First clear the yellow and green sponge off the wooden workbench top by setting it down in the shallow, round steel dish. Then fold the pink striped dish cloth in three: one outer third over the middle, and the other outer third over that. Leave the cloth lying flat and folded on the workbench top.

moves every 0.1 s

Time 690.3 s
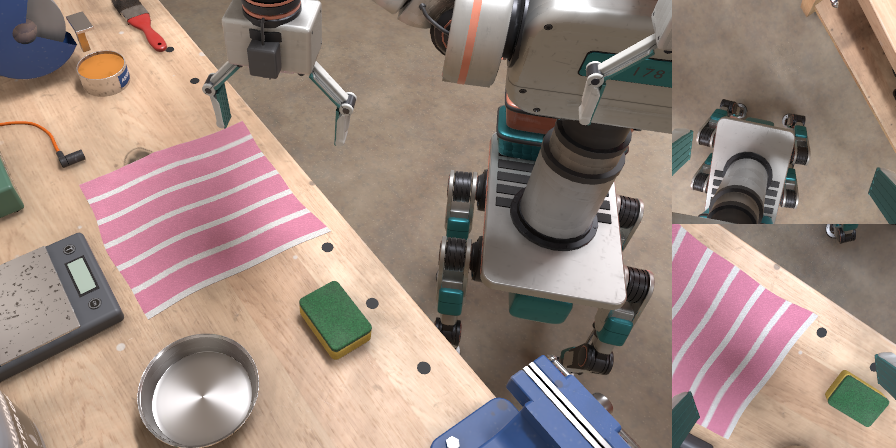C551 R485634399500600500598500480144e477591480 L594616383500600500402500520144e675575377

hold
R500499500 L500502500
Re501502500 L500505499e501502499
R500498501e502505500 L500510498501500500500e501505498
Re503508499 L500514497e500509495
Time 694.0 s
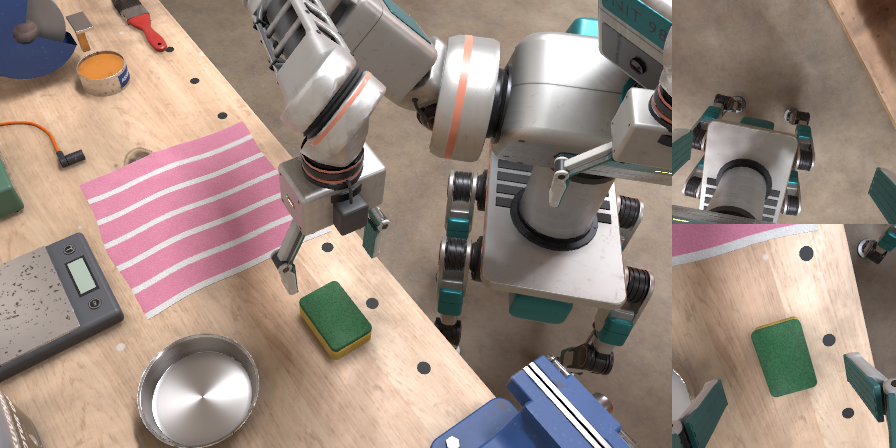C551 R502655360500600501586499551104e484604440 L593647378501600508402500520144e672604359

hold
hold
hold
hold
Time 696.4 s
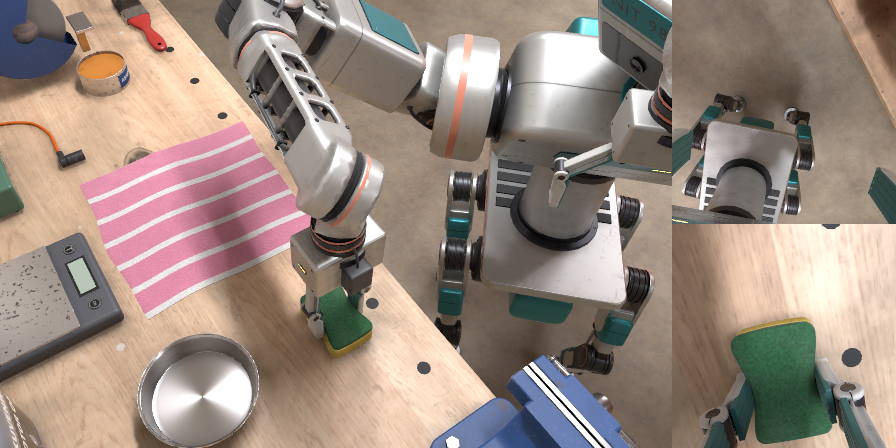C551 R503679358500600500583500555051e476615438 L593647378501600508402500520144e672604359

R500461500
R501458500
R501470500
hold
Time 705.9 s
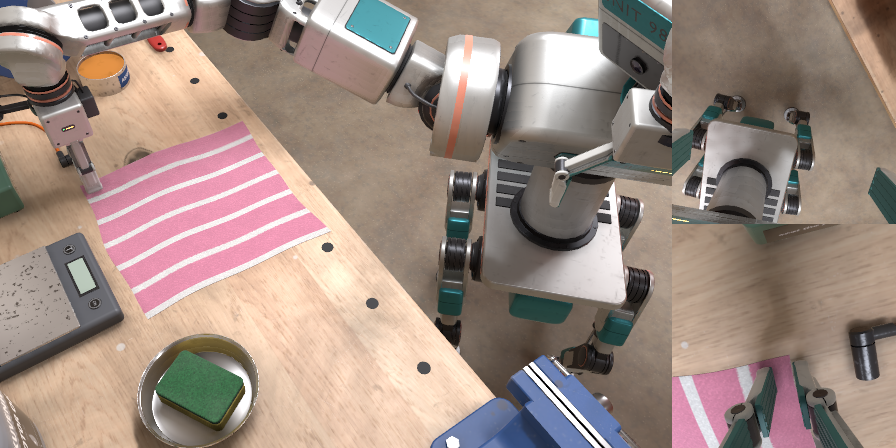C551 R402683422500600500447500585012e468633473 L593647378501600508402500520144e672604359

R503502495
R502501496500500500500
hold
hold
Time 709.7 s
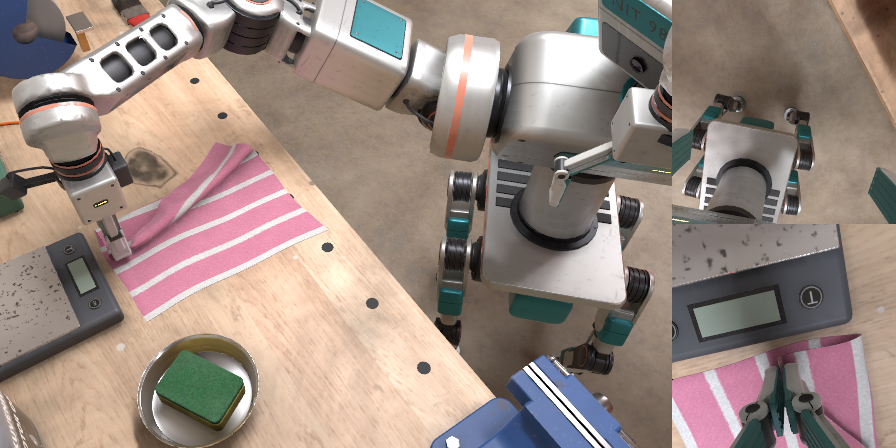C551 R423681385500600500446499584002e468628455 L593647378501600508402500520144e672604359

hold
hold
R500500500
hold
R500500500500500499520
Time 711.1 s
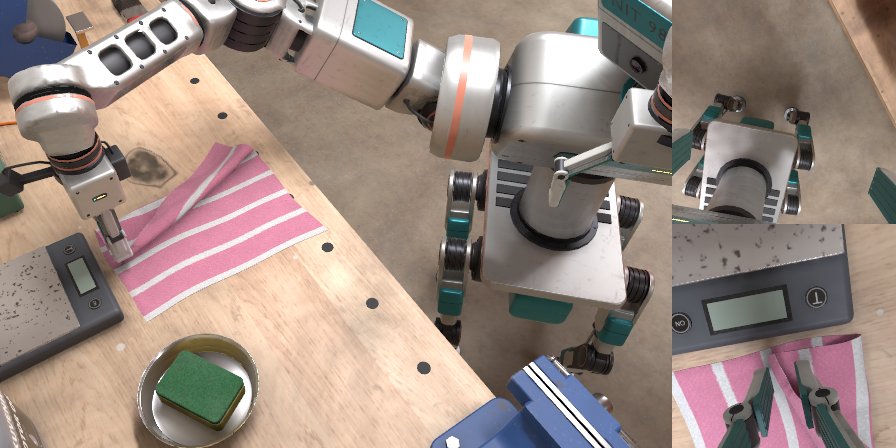C551 R423677385500600500443500582022e469624455 L593647378501600508402500520144e672604359

R520468537500483500509
R522482547500484500500
R523492551501486499503e513496554
R524498554501486499500e517496556
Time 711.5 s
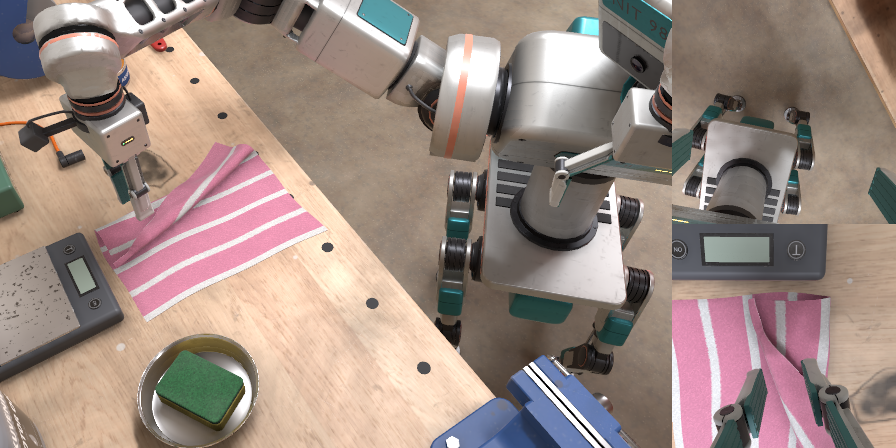C551 R430666399499600499427500568034e472622470 L593647378501600508402500520144e672604359

R526499558501486499503e521496557
R527498561501486499500e525498559
R528499563501485499503e529498557
R528499564502485499500e534497555
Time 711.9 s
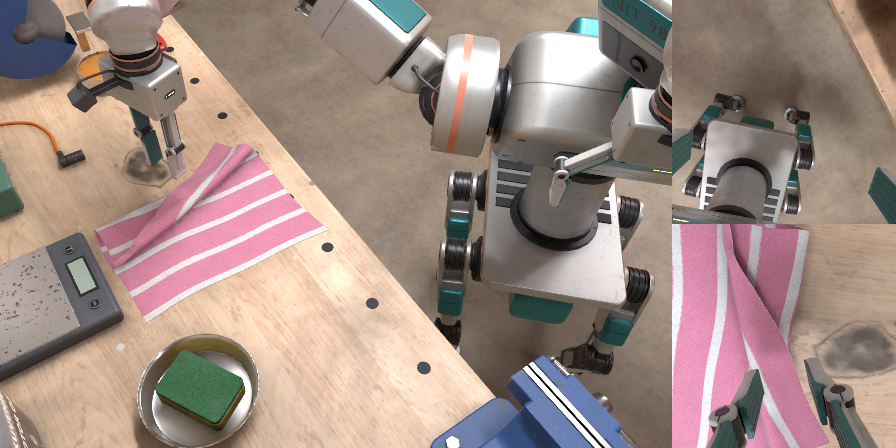C551 R439665419499600499417500555040e480622491 L593647378501600508402500520144e672604359

R528499564502485499503e538497553
R528499563502485499500
R527499561501485499500
R524499552501487499500
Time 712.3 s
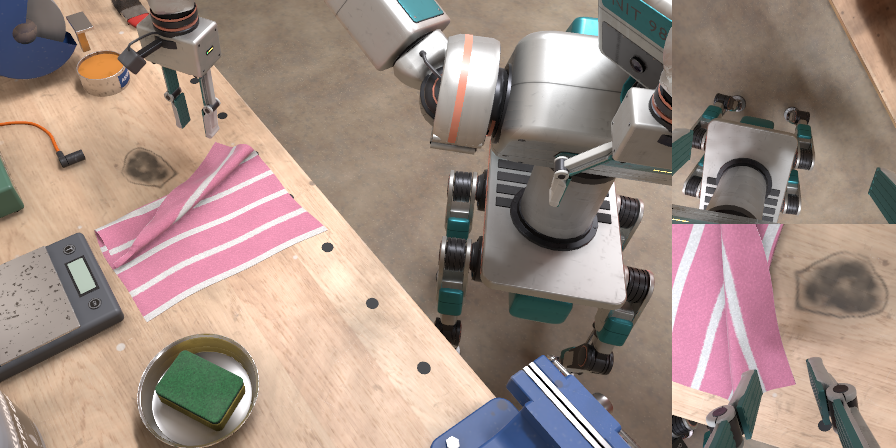C551 R448665441499600499408499539043e493621509 L593647378501600508402500520144e672604359

R519499541501490499500e530503528
R511500525e516504516
R505500512501497499503e506503506
hold
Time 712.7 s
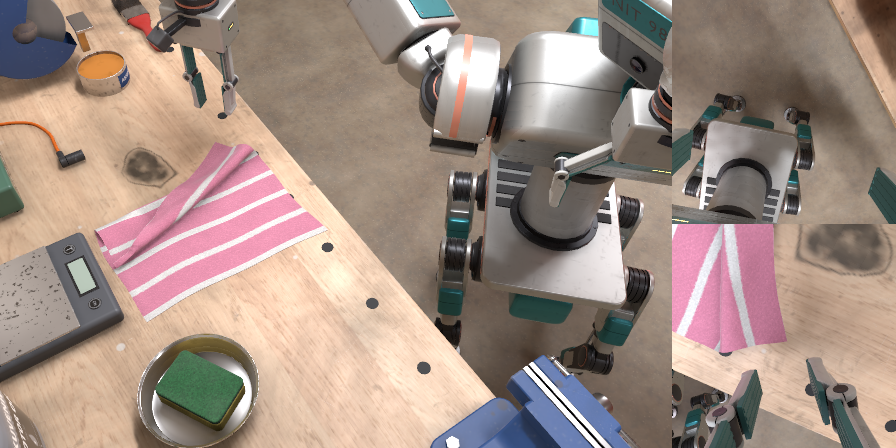C551 R452665451499600499405499531043e501622517 L593647378501600508402500520144e672604359

hold
R500500500
hold
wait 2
R498510493500500500488
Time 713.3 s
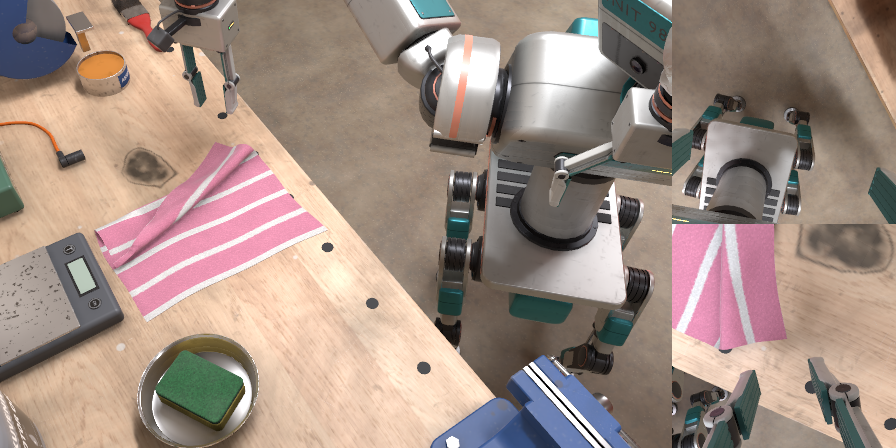C551 R452664452500600500405500530046e501622517 L593647378501600508402500520144e672604359

R496520486500500500479
R495529482
R494531483
R497529488
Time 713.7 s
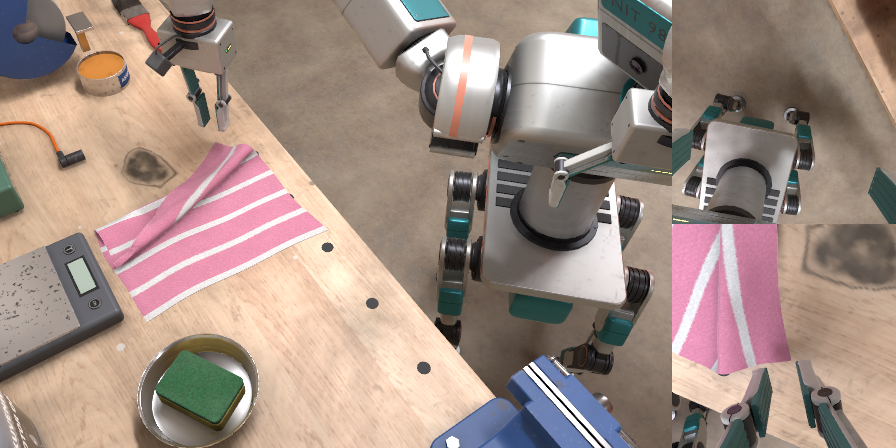C551 R451673447500600500405500531025e496627515 L593647378501600508402500520144e672604359

R498527493e490518501
R499525497e493518504
R499523499
R500516500
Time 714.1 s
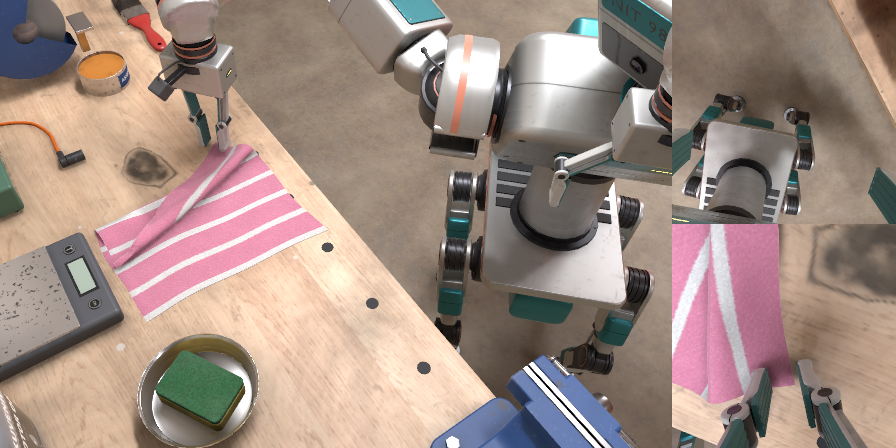C551 R450682445500600500405500530025e493632516 L593647378501600508402500520144e672604359

R501508500500501500494
R503503500
R505503499500500500488
R506502498
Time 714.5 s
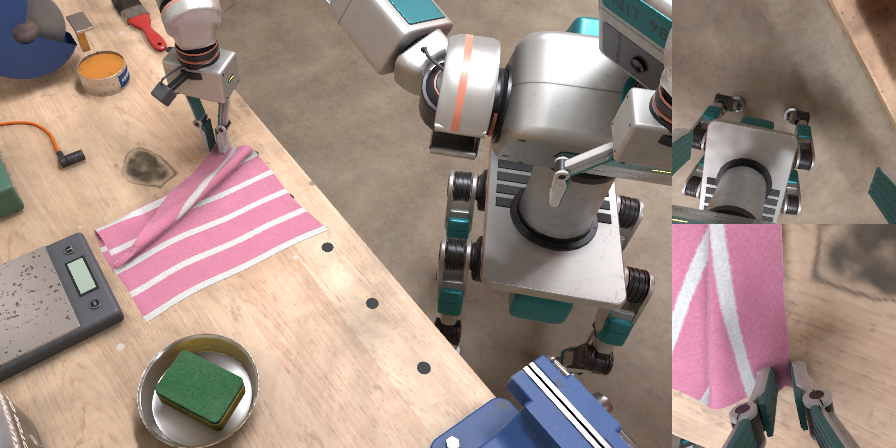C551 R451683445500600500405500531012e493633516 L593647378501600508402500520144e672604359

R507502498500500500494
R507502498500500500494
R504501499500500500495
R503501499
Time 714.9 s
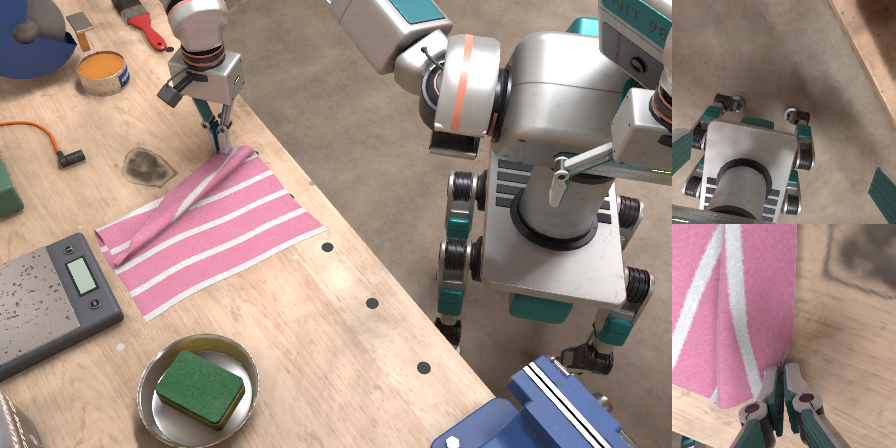C551 R453683444499600500405500531003e493634517 L593647378501600508402500520144e672604359

hold
hold
R501499500
R502490499
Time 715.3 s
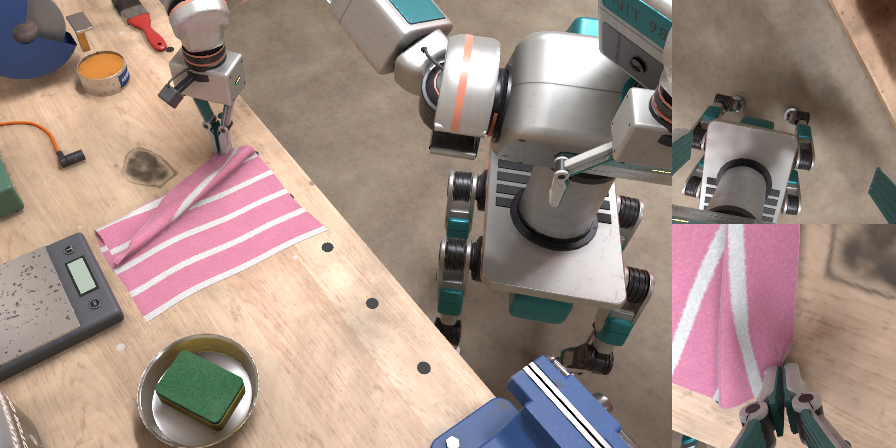C551 R453683444500600500405500531002e493634517 L593647378501600508402500520144e672604359

R502481499
R502482499
R501489500
hold
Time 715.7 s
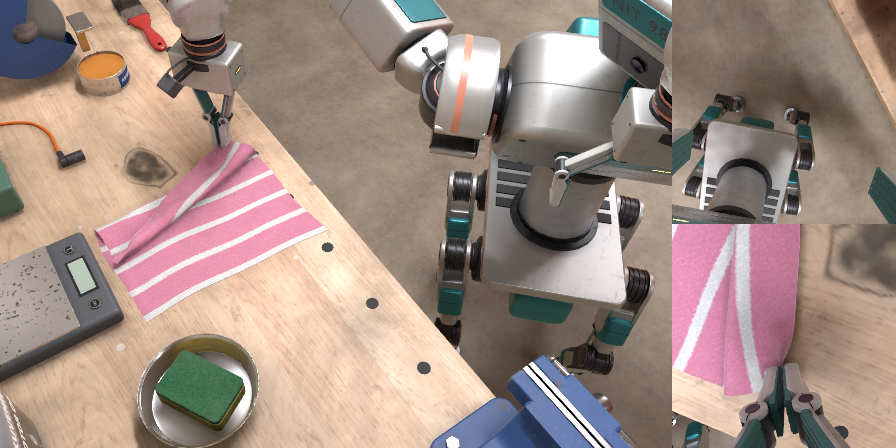C551 R454678444500600500405500531002e494631516 L593647378501600508402500520144e672604359

hold
hold
R506487495500506500500e498497496
R512475489500512500500e497492492
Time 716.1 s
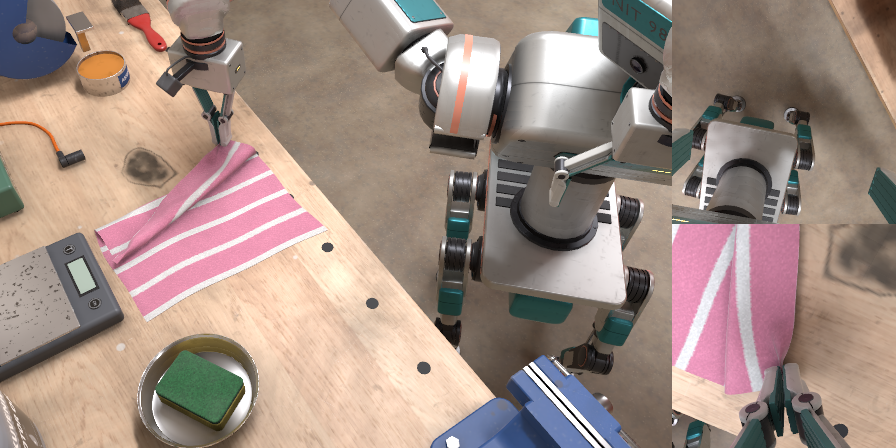C551 R454677443500600500405500532002e494630516 L593647378501600508402500520144e672604359

R521468482500517500500e494489488
R527470476500520500500
R532478471500521500500
R535488468500521499500
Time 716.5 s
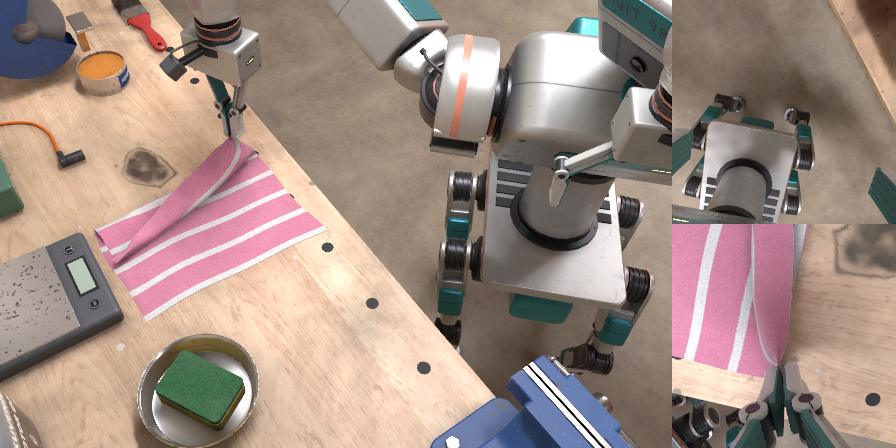C551 R463667436499600500415499552002e492627511 L593647378501600508402500520144e672604359

R536500466500521499500
R535511467500521499500e472519479
R530523470499521499500
R525532475499521499500
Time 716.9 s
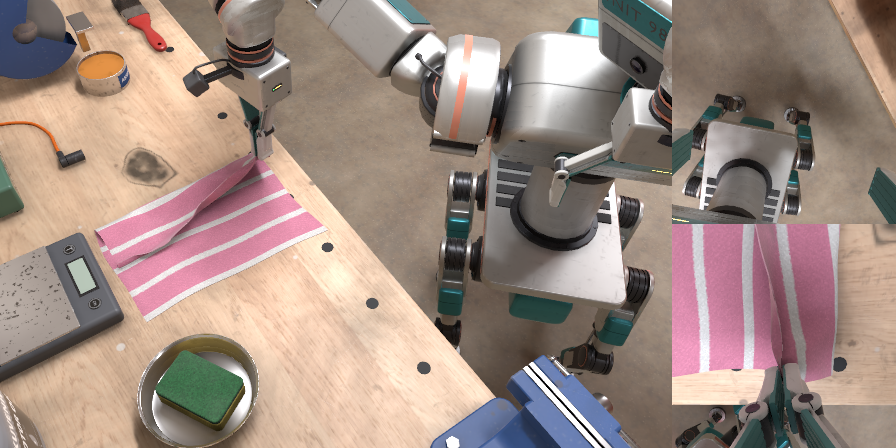C551 R475669425499600501430499572002e483631504 L593647378501600508402500520144e672604359

R517536482499520500500
R511533489500517500520
R505523495500511500500
hold
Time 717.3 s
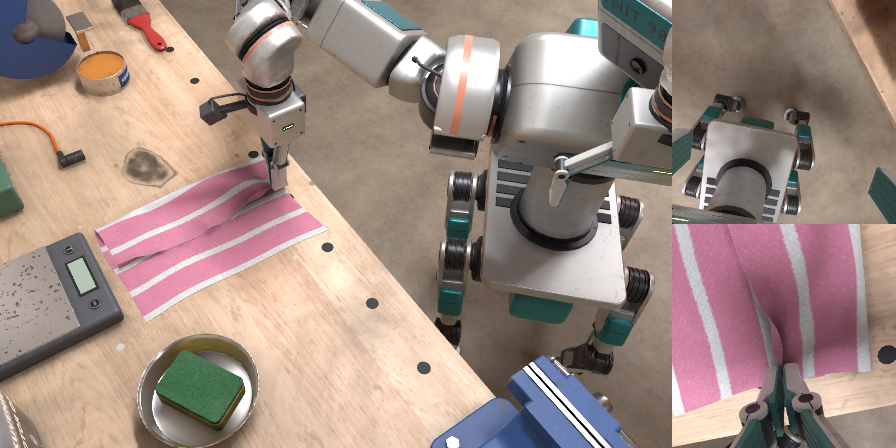C551 R479680421500600500445499584002e477640501 L593647378501600508402500520144e672604359

hold
hold
hold
R500497499500500500503
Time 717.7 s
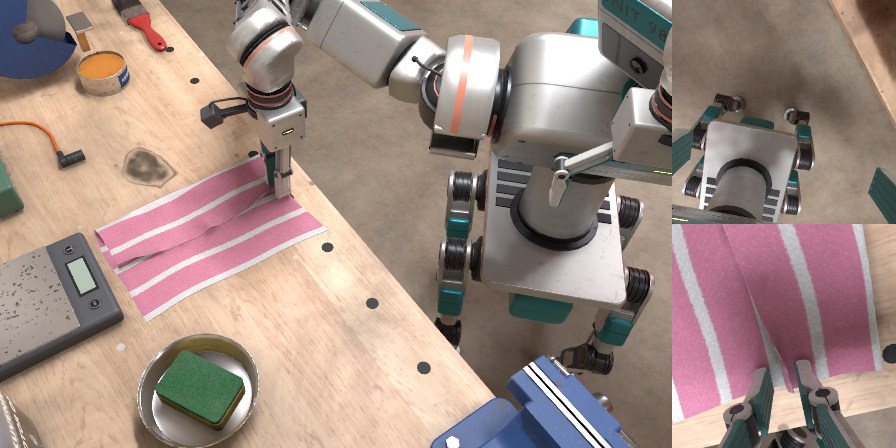C551 R480681420500600500447500585022e477640501 L593647378501600508402500520144e672604359

R502482497
R506466494500500500507e496487487
R519459486
R533462478500499500508e487483466
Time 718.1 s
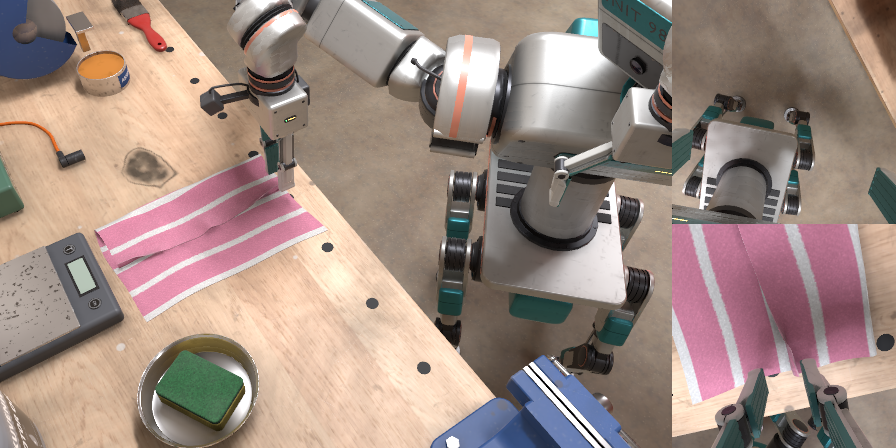C551 R482672418500600500447499585032e476636497 L593647378501600508402500520144e672604359

R544474471e483486458
R549485469500499499504e484487455
R546493472e488487460
R540496477
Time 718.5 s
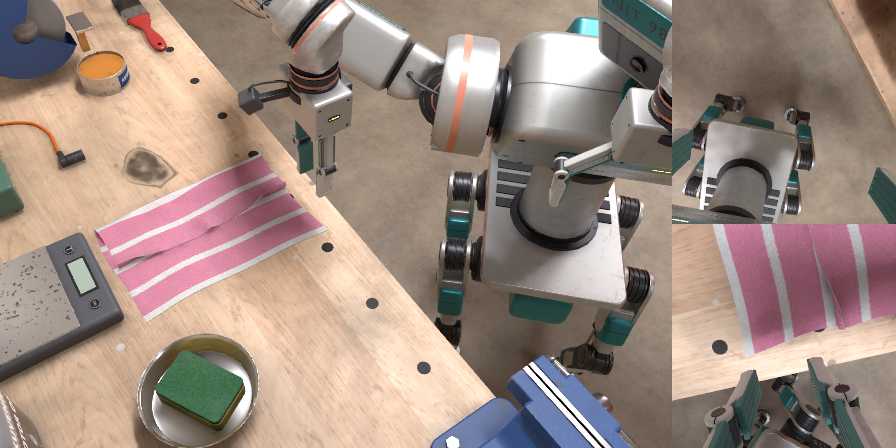C551 R497665409499600501446499584044e472630482 L593647378502600508402500520144e672604359

R528498485
R515499492
hold
hold
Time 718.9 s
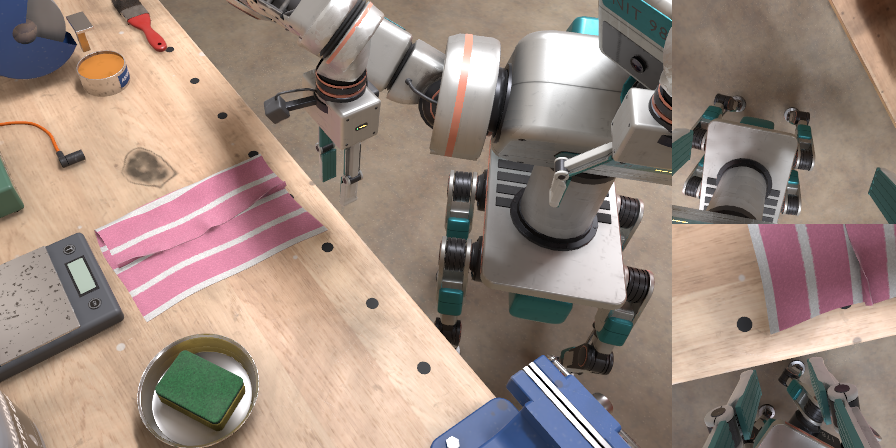C551 R504665405499600501446499584044e471627477 L593647378502600508402500520144e672604359

hold
R492510495500502500490
R484519490500504500480
R479527487500506500500
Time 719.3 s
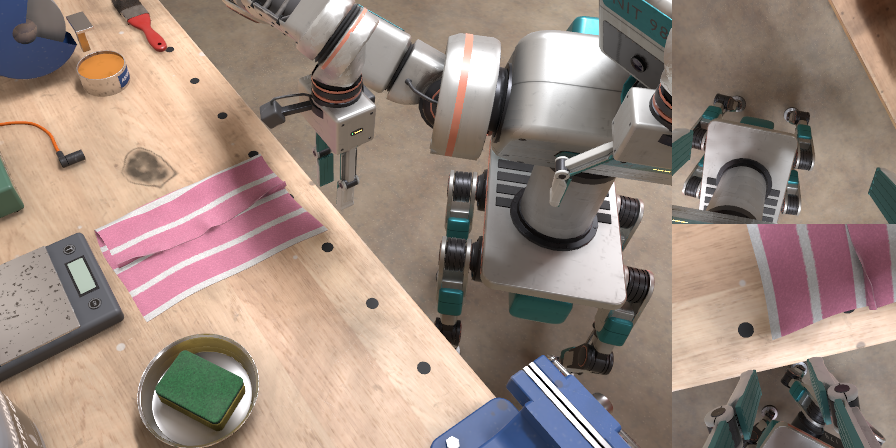C551 R502667404500600500448500585043e470629476 L593647378501600508402500520144e672604359

R479530487500506500500
R485529491500505500500
R491528495
R496527498e491526497
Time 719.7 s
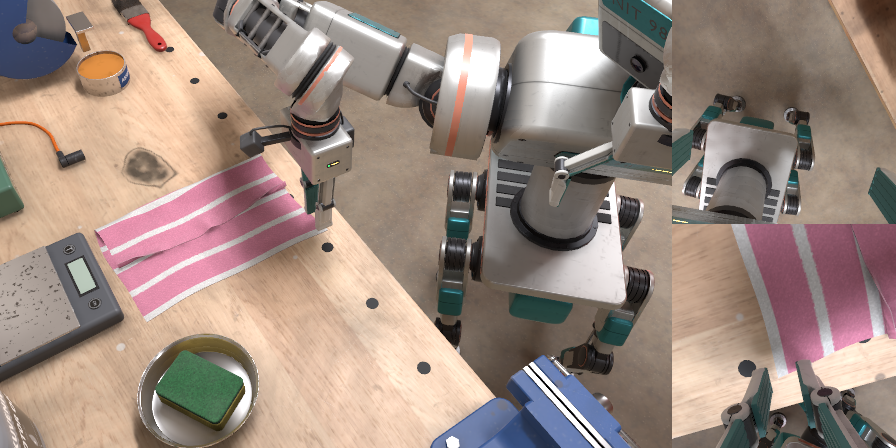C551 R496677400501600501453500588024e467637475 L593647378501600508402500520144e673604359

R499524499e492525497
R500516500
R500508500500500501494
R499503503
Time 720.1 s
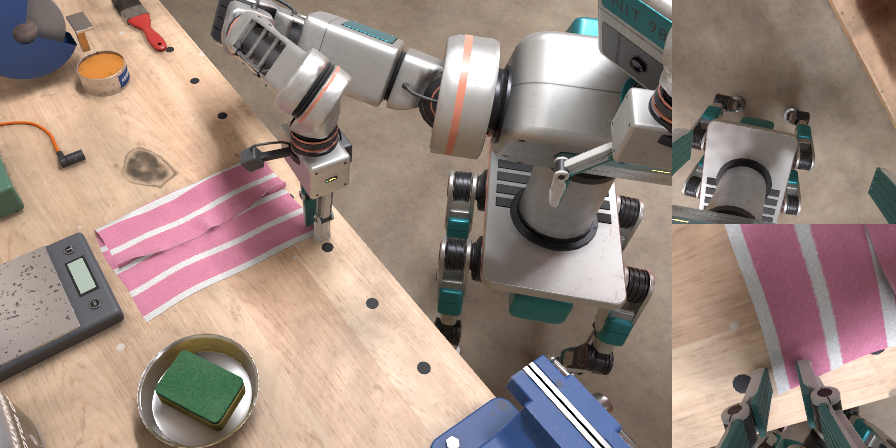C551 R496683400500600500453500589024e465643474 L593647378501600508402500520144e672604359

R498503505500500500488
R496503507
R496503507500500500475
R497502505
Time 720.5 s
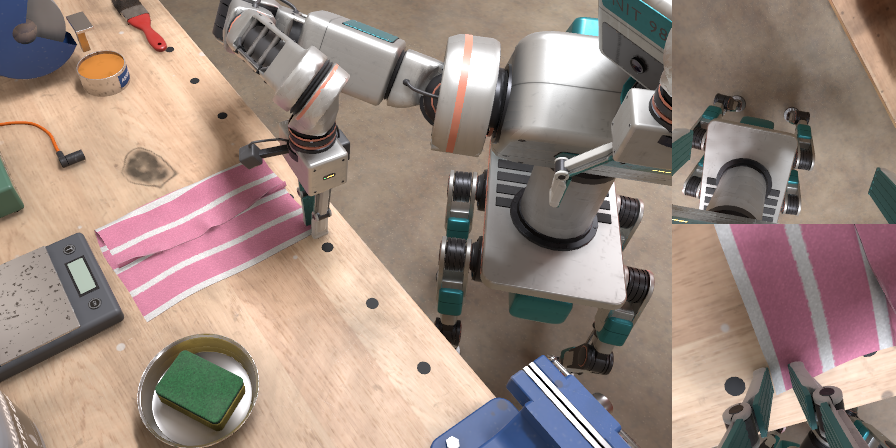C551 R495683402500600500453500589023e465644476 L593647378501600508402500520144e672604359

R498502504500500500500
hold
hold
R500501501
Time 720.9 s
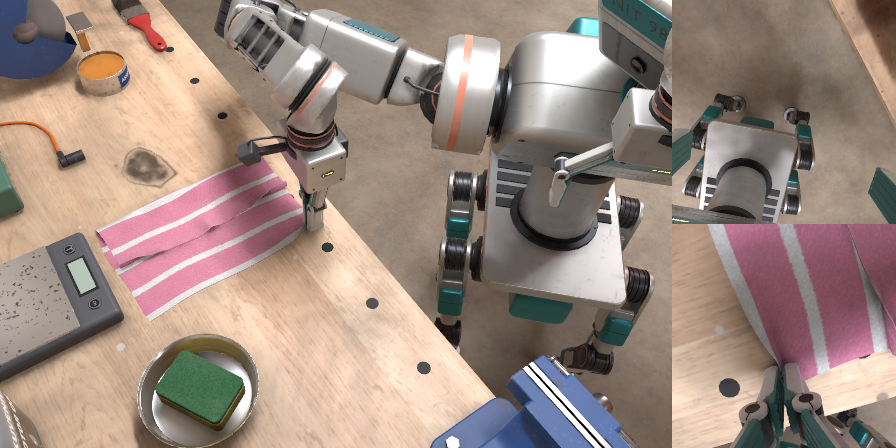C551 R494683402500600500453500589002e466644478 L593647378501600508402500520144e672604359

R500499501
R499490502
R499482502
R499482501
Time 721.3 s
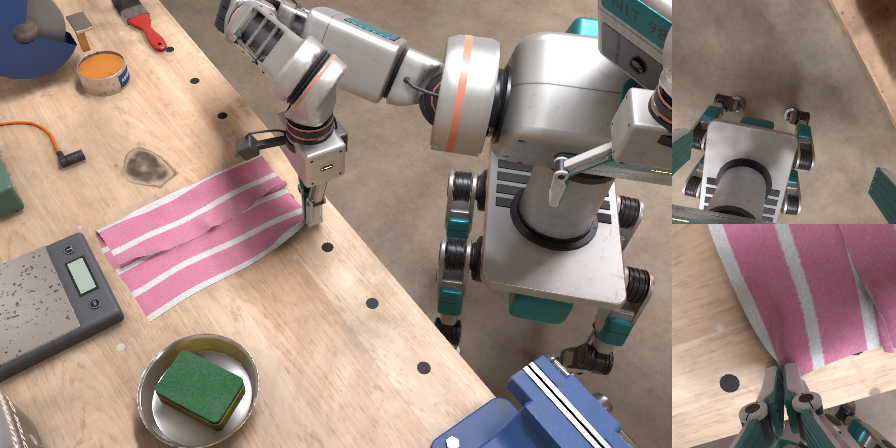C551 R494680403500600500453500589002e466642478 L593647378501600508402500520144e672604359

R500489501
hold
hold
hold
hold
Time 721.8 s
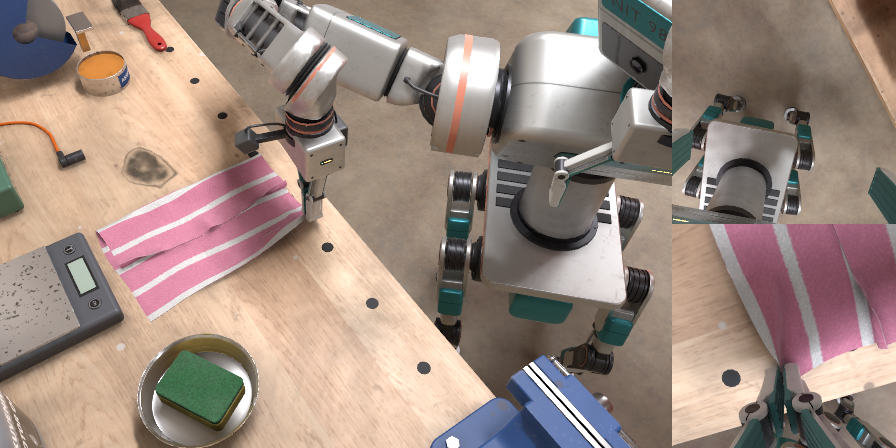C551 R494678403500600500453500589002e467640478 L593647378501600508402500520144e672604359

hold
hold
R494489505500499500500
R487478511e510486515
R480471518500498500500
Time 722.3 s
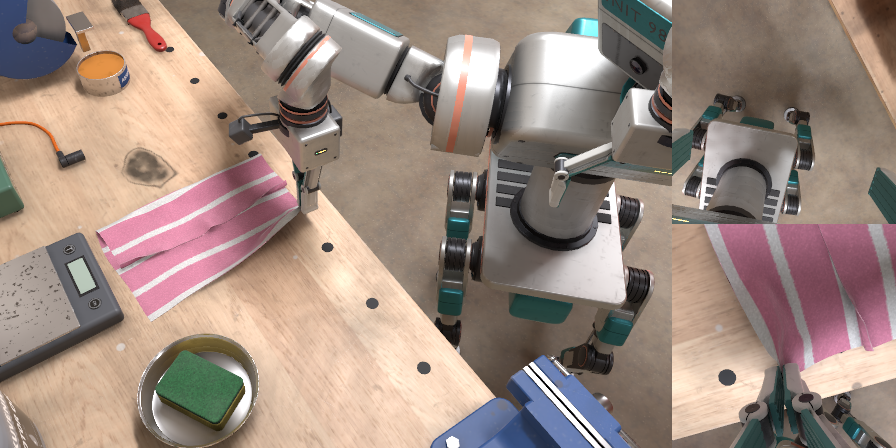C551 R491674405500600500453500588002e468638480 L593647378501600508402500520144e672604359

R475471524500498500500
R472476529500498500500
R471481533
R472488537500498501500
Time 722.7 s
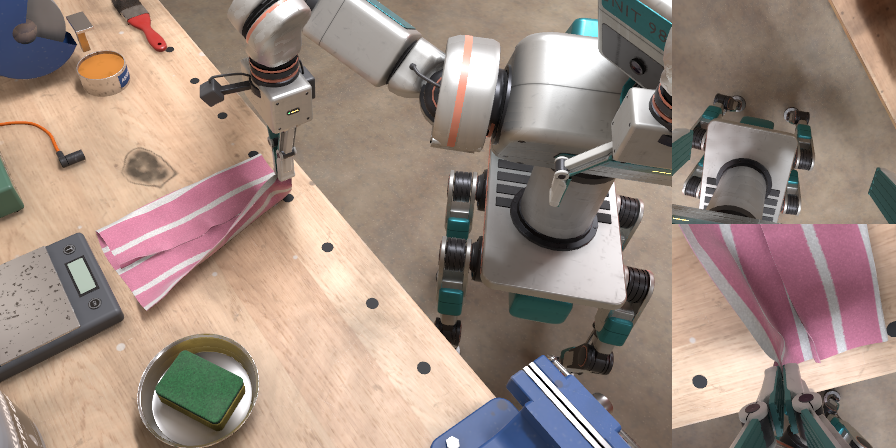C551 R483666414501600500451501587002e476631492 L593647378501600508402500520144e672604359

R474493539
R478499536501498501500
R483503531e520499527
R490504520501499500500
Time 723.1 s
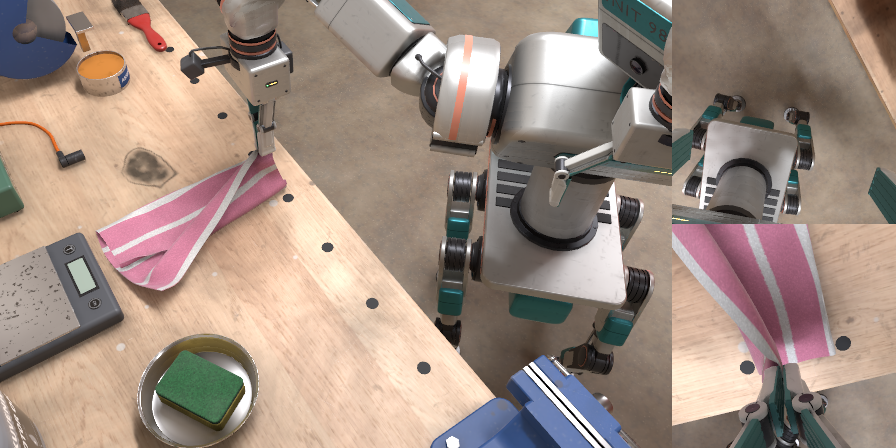C551 R474665427500600500449500586002e485629504 L593647378501600508402500520144e672604359

hold
hold
hold
hold
hold
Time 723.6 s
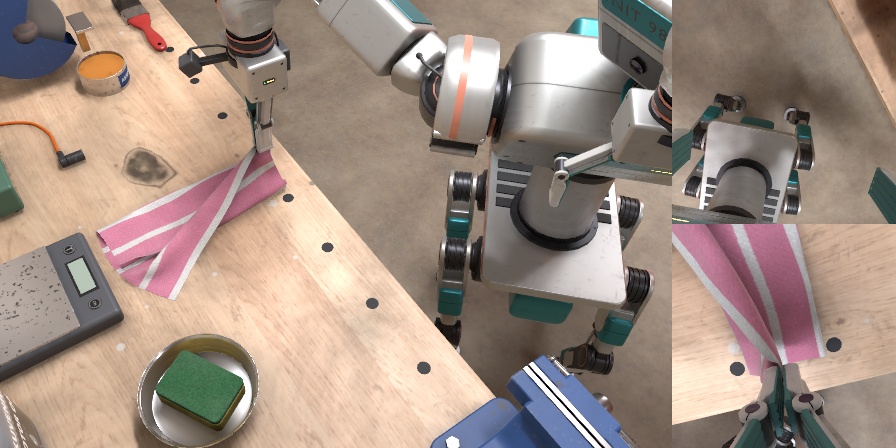C551 R474666428500600500449500586002e486629506 L593647378501600508402500520144e672604359

R494506509
R489514517
R487523522500499500500
R489529521
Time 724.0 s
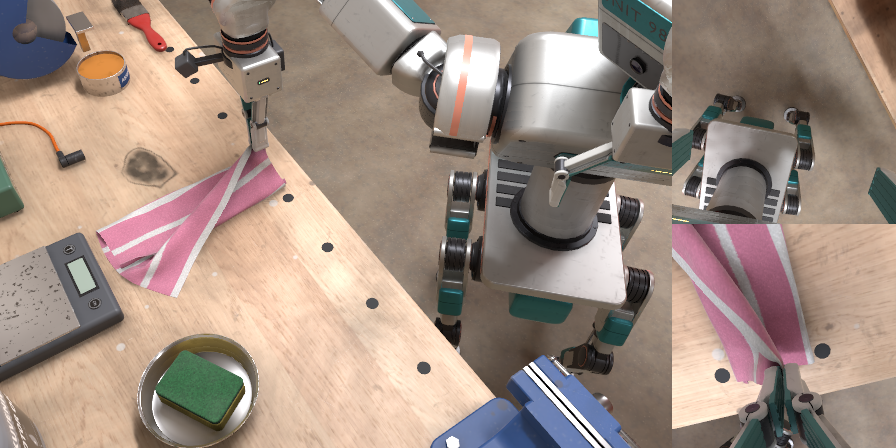C551 R471670433500600500449500586002e488631510 L593647378501600508402500520144e672604359

R493531515
R496528510e502518511
R498518505e500513506
R500509502e500507503
